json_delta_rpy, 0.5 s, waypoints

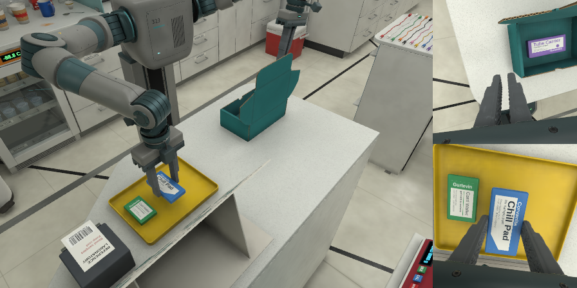R 691 -423 65, -1 0 -100, -9 100 0, 54. L 562 205 186, 1 -24 -97, 7 -97 24, 11. Base. Camera 1212 -675 718, -57 48 -67, 66 75 -2

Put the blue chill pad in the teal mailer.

{"right": {"position": {"x": -43.2, "y": 101.3, "z": 49.9}, "rotation": {"roll": -0.1, "pitch": -0.2, "yaw": 37.6}, "grip": 0.35}, "left": {"position": {"x": -0.4, "y": 0.4, "z": 0.2}, "rotation": {"roll": 0.0, "pitch": -0.1, "yaw": 0.1}}}
